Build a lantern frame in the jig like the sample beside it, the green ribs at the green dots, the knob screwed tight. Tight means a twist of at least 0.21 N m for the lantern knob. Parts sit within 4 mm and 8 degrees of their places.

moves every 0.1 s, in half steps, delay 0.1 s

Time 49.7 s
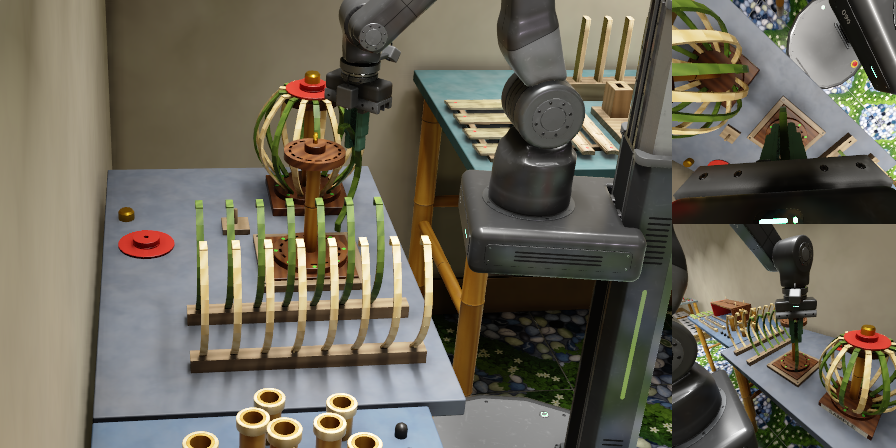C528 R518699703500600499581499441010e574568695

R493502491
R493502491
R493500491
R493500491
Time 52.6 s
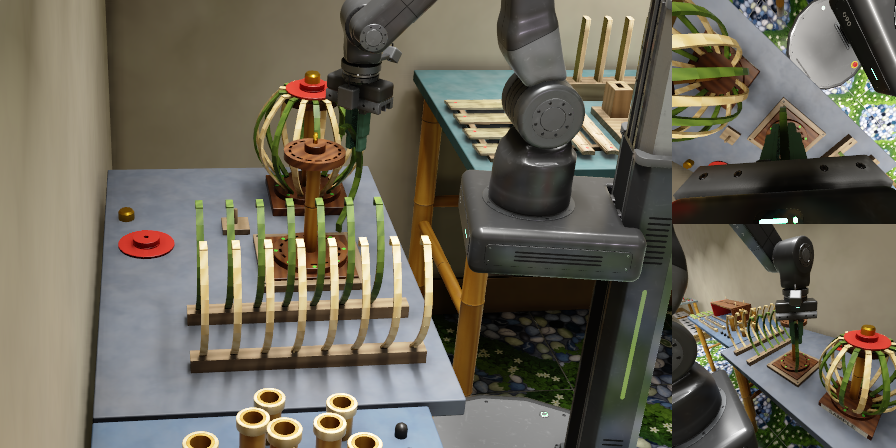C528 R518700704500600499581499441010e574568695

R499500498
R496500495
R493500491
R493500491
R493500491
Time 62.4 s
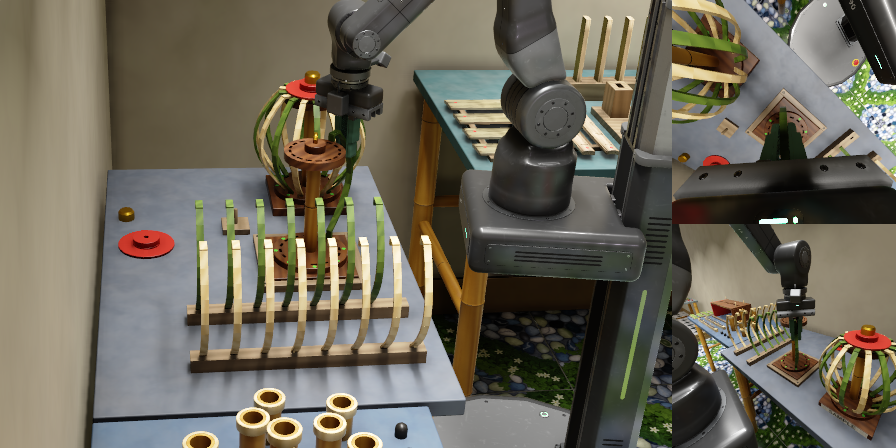C528 R514701698501600500582500442010e570569693

hold
hold
hold
hold
R509496510
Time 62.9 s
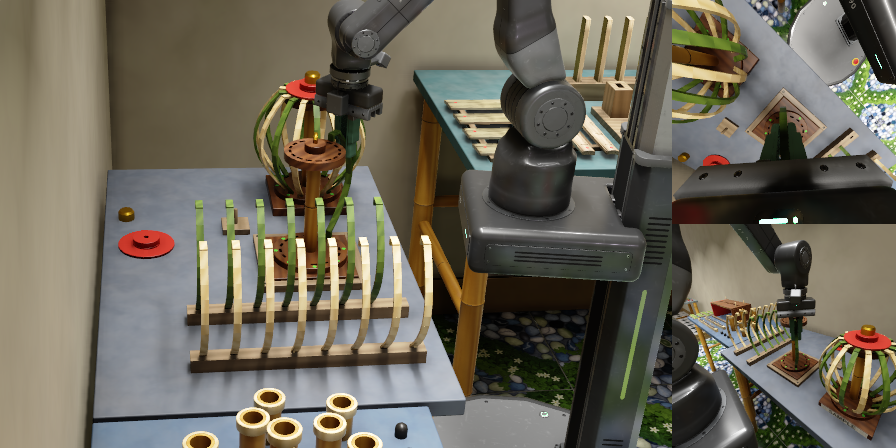C528 R514701698500600499582499442010e570569693

R516494520
R522496527
R522498527502502499500
R515500519
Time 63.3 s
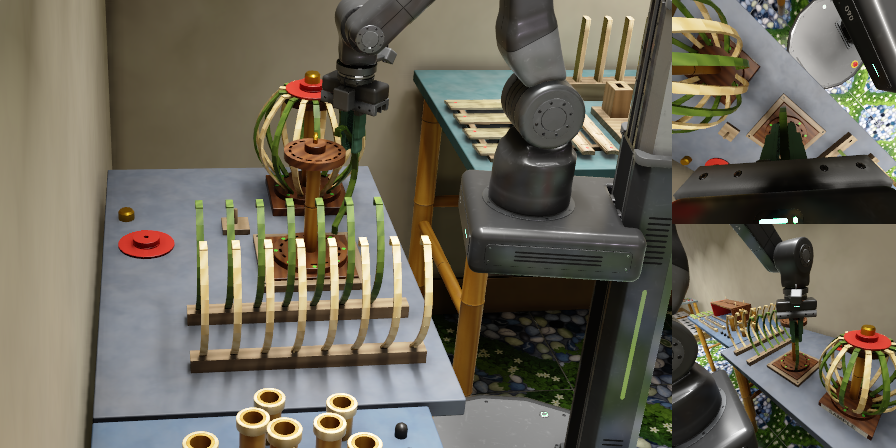C528 R517700703500600499582499442010e572568694

hold
hold
hold
hold
R498500499
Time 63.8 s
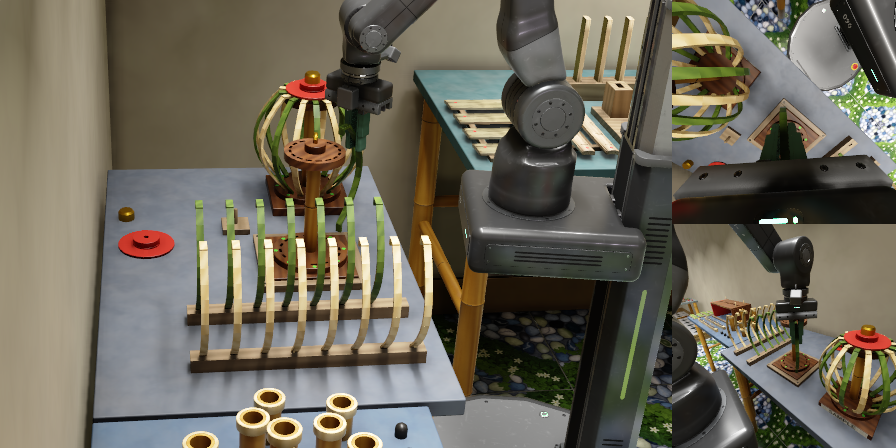C528 R518700704501600500581500442010e573568695

R496500495
R493500491
R493500491
R493500491
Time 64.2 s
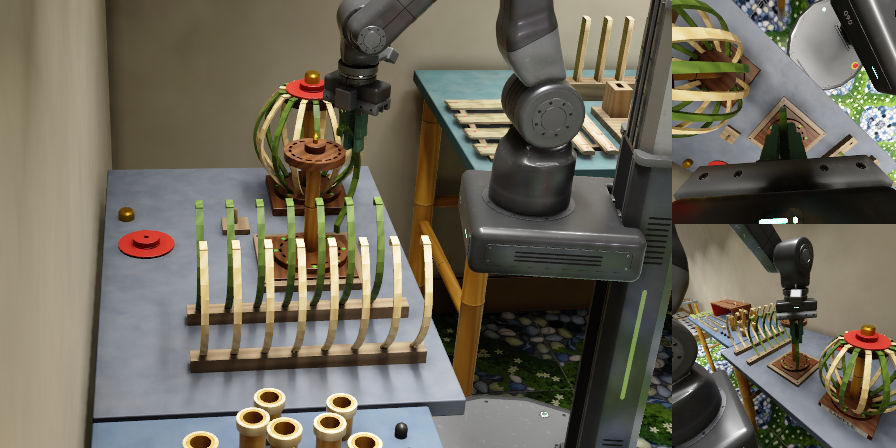C528 R517700703501600500581500442010e573568694

R495500491
R495500489
R493500489
R493500491
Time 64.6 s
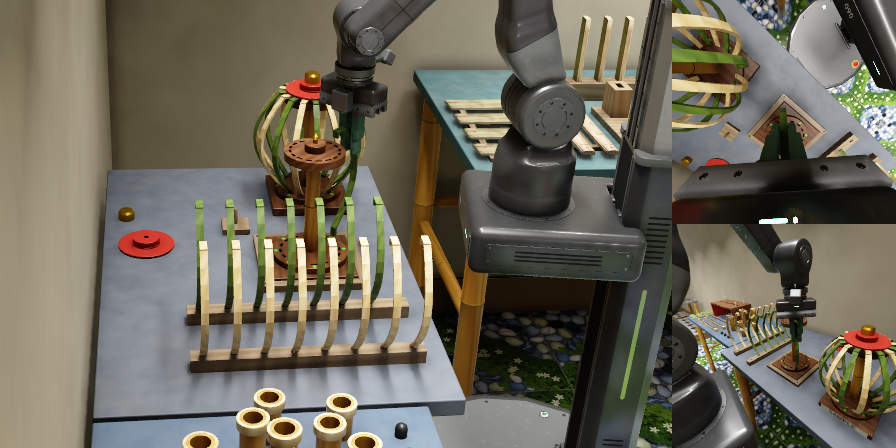C528 R516700701501600500581500442010e571568694

R493500491
R493500491
R493500491
R496502493
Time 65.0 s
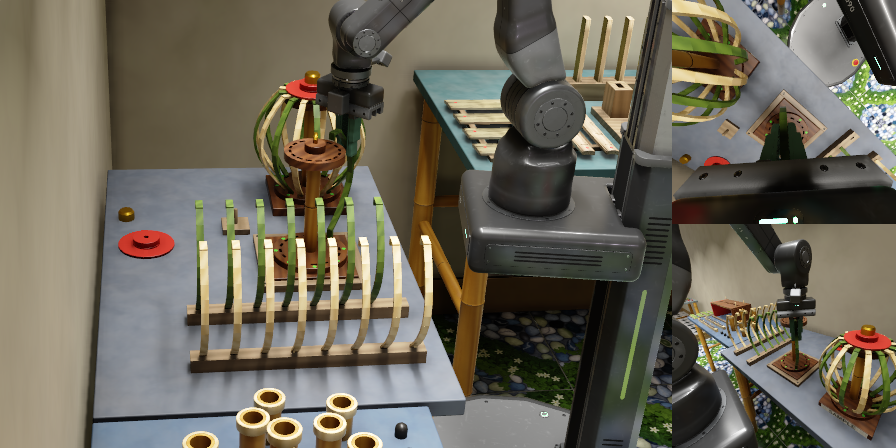C528 R514700699501600500581500442010e570569693

R498502494
R499504496
R499506498
R500508500
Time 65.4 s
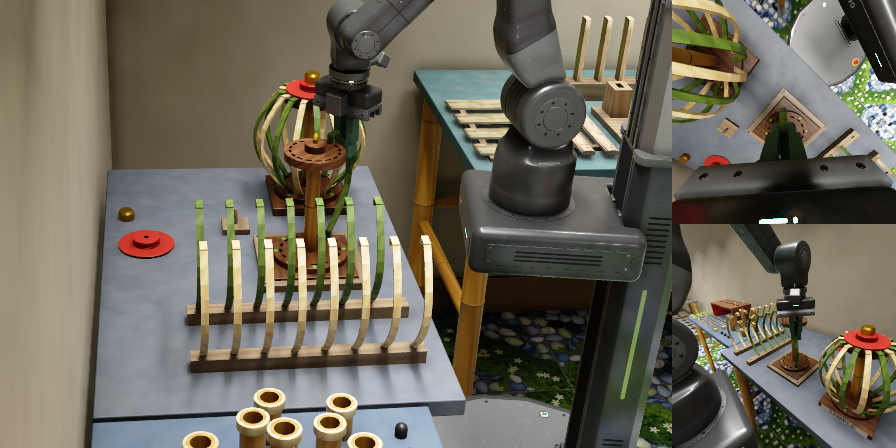C528 R513701698501600501581500442010e569569692

R500500500500500500500
hold
hold
hold
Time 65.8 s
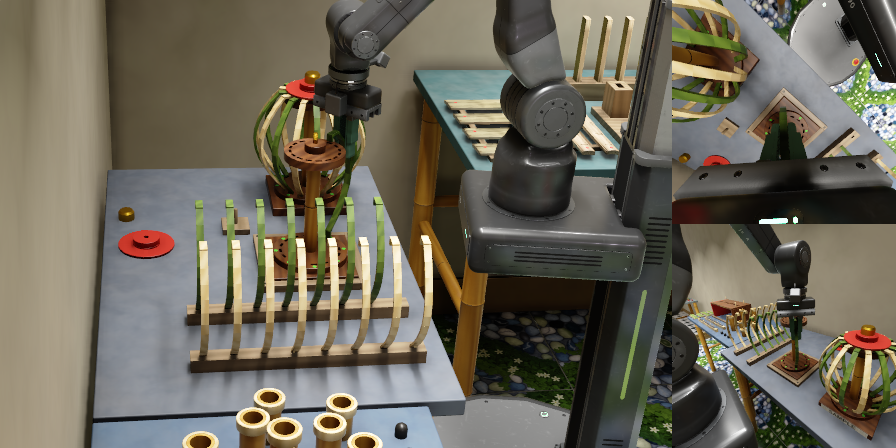C528 R513701698501600501581500442010e569569692

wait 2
R502500501498500501500
R509496512
R518494522
R523496529
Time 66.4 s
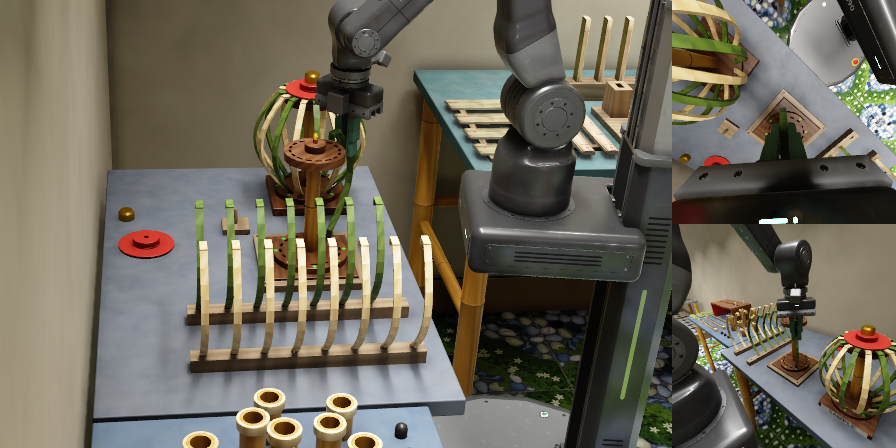C528 R514700700501600500581499442010e570569693

R523500529
R515500519
hold
hold
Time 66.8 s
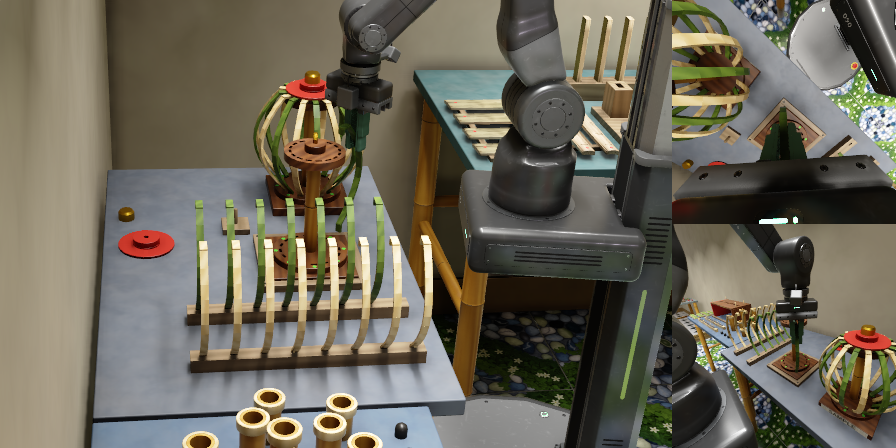C528 R518700704500600500581499442010e573568695

R500500500
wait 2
R499500498
R496500495
R493500491
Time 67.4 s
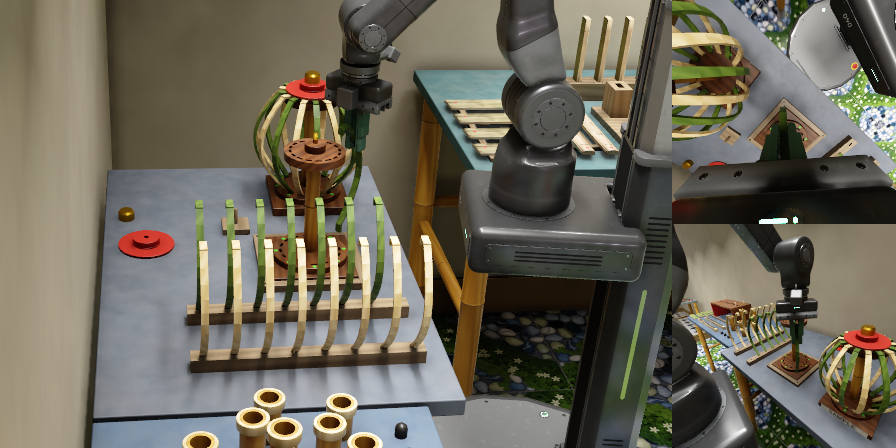C528 R518700704501600500581499442010e573568695

R493500491
R493500491
R493500491
R495500489
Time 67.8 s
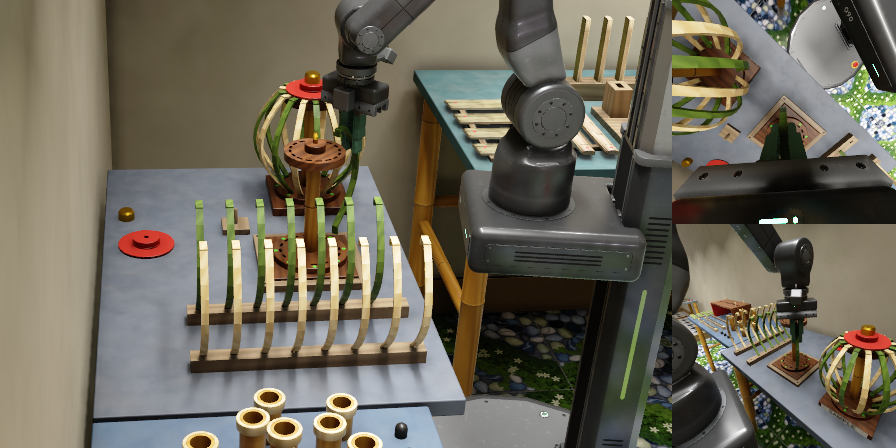C528 R516700702501600500581499442010e572568694

R495500489
R493502491
R494502493
R493500491
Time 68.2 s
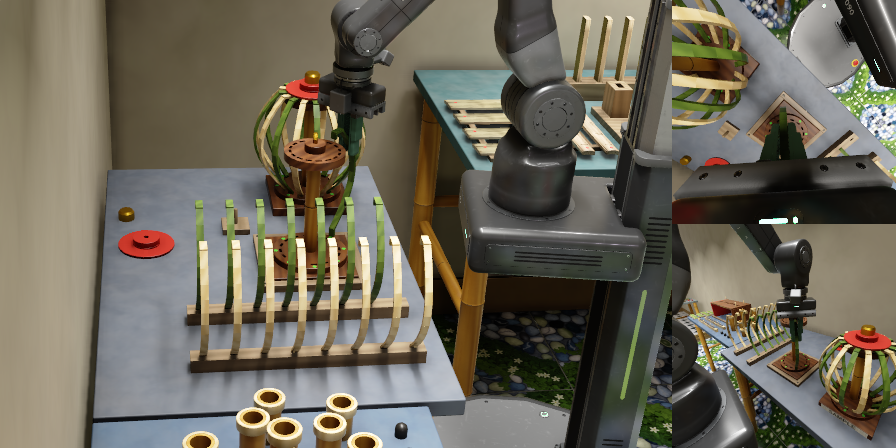C528 R515701700501600500581499442010e571569693

R493500489
R495500491
R496502495
R499504498
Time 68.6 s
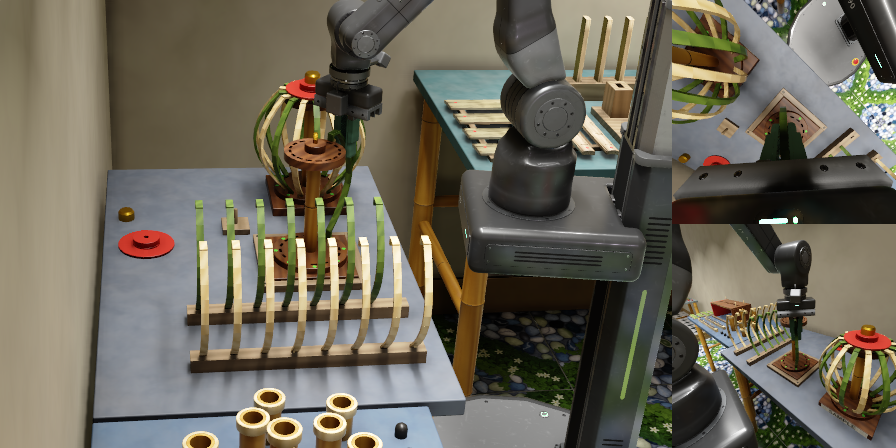C528 R514701698501600500581499442010e570569693

R500506500
R500508500
R500510500
R498500499
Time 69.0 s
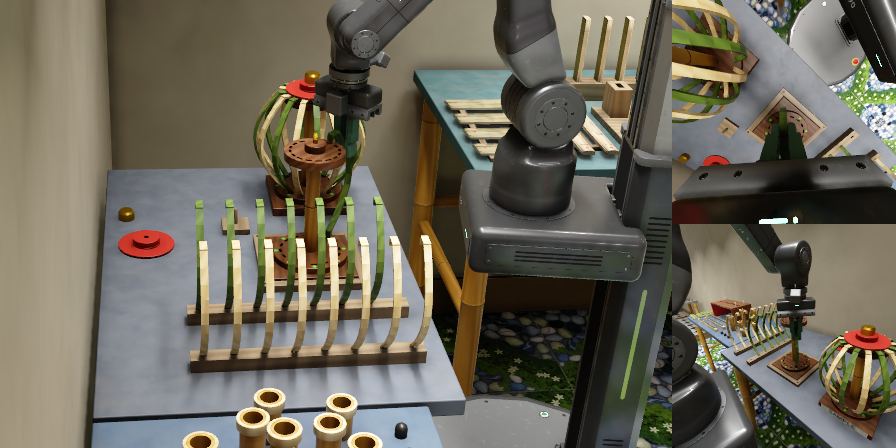C528 R513701698501600500581499442010e569569693

hold
hold
hold
hold
hold
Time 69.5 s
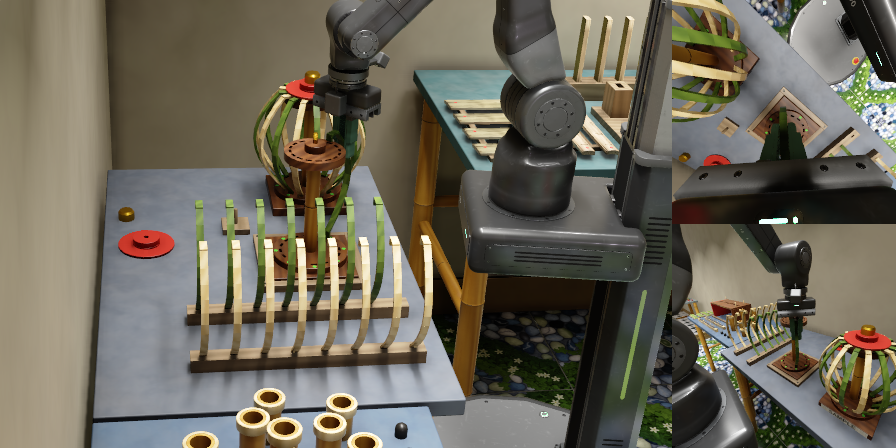C528 R513701698500600500581499442010e569569692

R504498505
R507496511
R518496520
R524498527
R521498525
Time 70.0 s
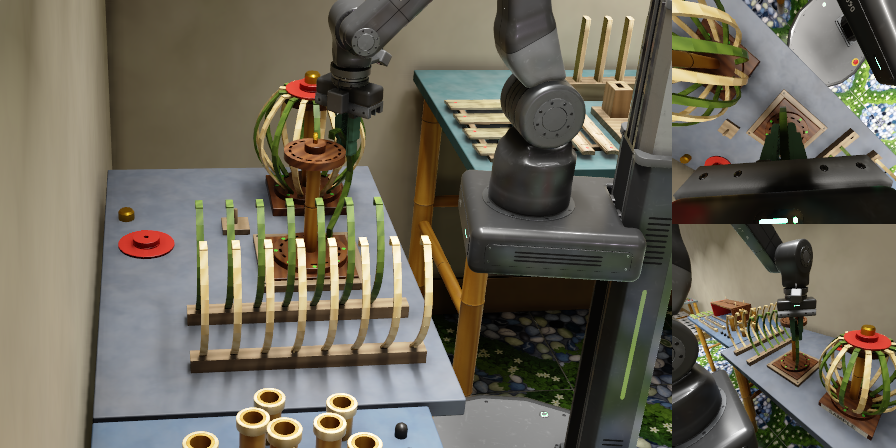C528 R515700700501600500581499442010e571569693

R517500518
R509500510
hold
hold
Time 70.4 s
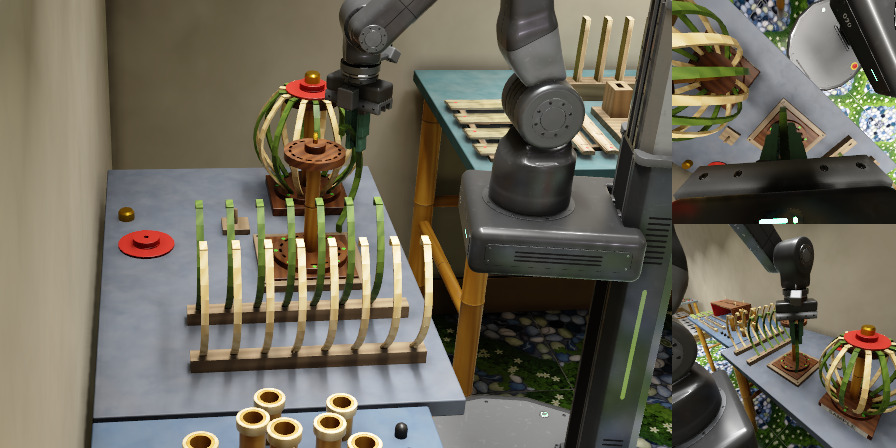C528 R518700704501600500581499442010e573568695

R502500499
hold
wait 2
R499500498
R496500495
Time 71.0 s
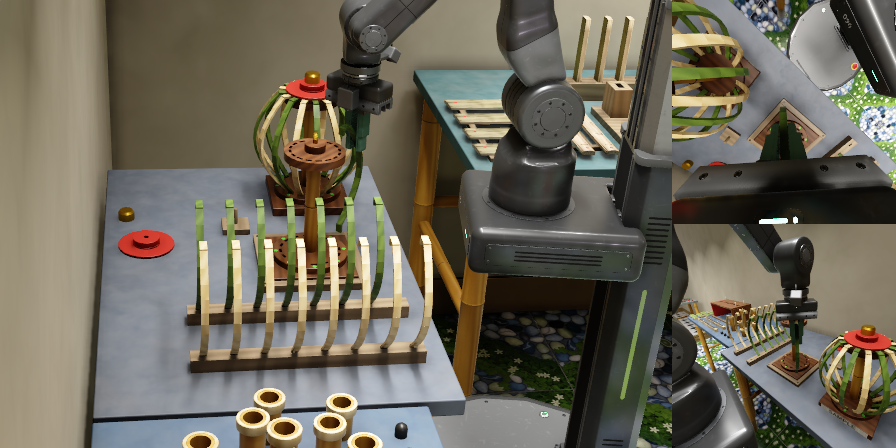C528 R518700704501600500581499442010e573568695

R493500491
R493500491
R493500491
R493500491
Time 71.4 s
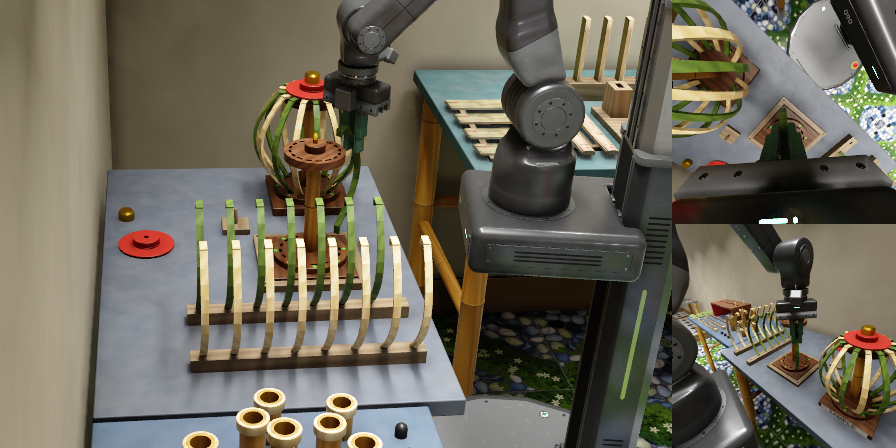C528 R517700703501600500581499442010e572568694

R493500489
R493500491
R495500491
R495500491
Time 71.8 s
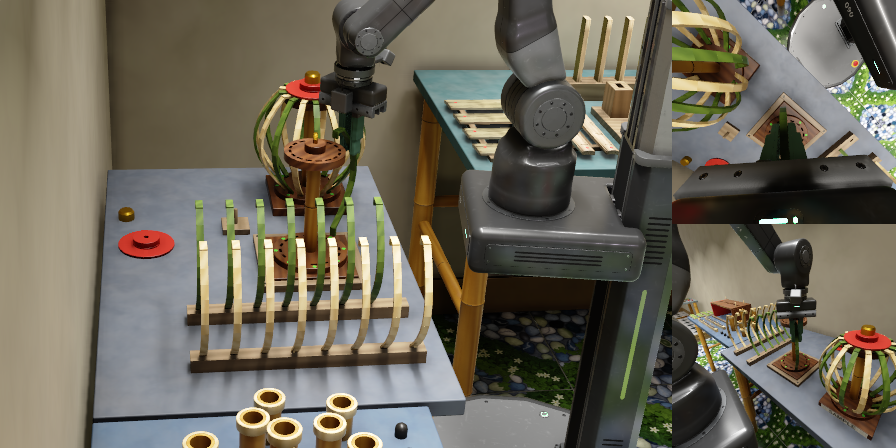C528 R515700701501600500581499442010e571568694

R493500491
R493500491
R493502491
R496502495
